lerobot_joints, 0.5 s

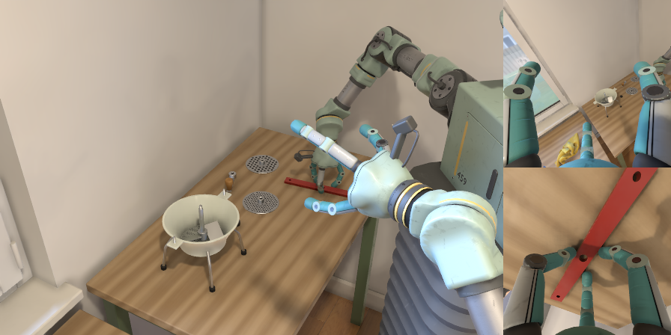R joints 35 90 -93 90 -99 37 -69, 207 -614 15, 0 0 -100, -52 -85 0, 43, tips 0 -28 147, 25 14 147, -28 16 147. L joints 64 55 -27 133 -102 52 -81, 430 100 607, 43 -90 -7, -88 -44 17, 142, tips 0 82 147, 71 -41 147, -71 -41 147. Torso joints 488. Base. Camera 641 762 1050, -12 -82 -56, -99 15 -1
{"right_j1.pos": 35.2, "right_j2.pos": 89.9, "right_j3.pos": -93.1, "right_j4.pos": 89.6, "right_j5.pos": -99.2, "right_j6.pos": 37.0, "right_j7.pos": -68.5, "right_grip.pos": 30, "right_thumb_x.pos": 0.0, "right_thumb_y.pos": -27.8, "right_thumb_z.pos": 146.9, "right_index_x.pos": 24.9, "right_index_y.pos": 14.2, "right_index_z.pos": 146.6, "right_middle_x.pos": -27.9, "right_middle_y.pos": 16.1, "right_middle_z.pos": 146.9, "left_j1.pos": 64.2, "left_j2.pos": 55.2, "left_j3.pos": -27.3, "left_j4.pos": 133.1, "left_j5.pos": -102.1, "left_j6.pos": 52.2, "left_j7.pos": -80.7, "left_grip.pos": 100, "left_thumb_x.pos": 0.0, "left_thumb_y.pos": 82.0, "left_thumb_z.pos": 146.6, "left_index_x.pos": 71.1, "left_index_y.pos": -41.0, "left_index_z.pos": 146.5, "left_middle_x.pos": -71.1, "left_middle_y.pos": -41.0, "left_middle_z.pos": 146.5, "t1.pos": 487.9, "forward.pos": 0.0, "left.pos": 0.0, "turn_left.pos": 0.0}

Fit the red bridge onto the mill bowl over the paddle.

{"right_j1.pos": 35.0, "right_j2.pos": 89.6, "right_j3.pos": -93.2, "right_j4.pos": 89.4, "right_j5.pos": -98.7, "right_j6.pos": 36.2, "right_j7.pos": -68.6, "right_grip.pos": 0, "right_thumb_x.pos": 0.0, "right_thumb_y.pos": 1.3, "right_thumb_z.pos": 132.8, "right_index_x.pos": -7.5, "right_index_y.pos": -5.4, "right_index_z.pos": 127.3, "right_middle_x.pos": 4.0, "right_middle_y.pos": -2.2, "right_middle_z.pos": 129.6, "left_j1.pos": 64.3, "left_j2.pos": 55.2, "left_j3.pos": -27.3, "left_j4.pos": 133.0, "left_j5.pos": -102.1, "left_j6.pos": 52.3, "left_j7.pos": -80.6, "left_grip.pos": 100, "left_thumb_x.pos": 0.0, "left_thumb_y.pos": 82.0, "left_thumb_z.pos": 146.6, "left_index_x.pos": 71.1, "left_index_y.pos": -41.0, "left_index_z.pos": 146.5, "left_middle_x.pos": -71.1, "left_middle_y.pos": -41.0, "left_middle_z.pos": 146.5, "t1.pos": 487.7, "forward.pos": 0.1, "left.pos": 0.2, "turn_left.pos": 0.0}
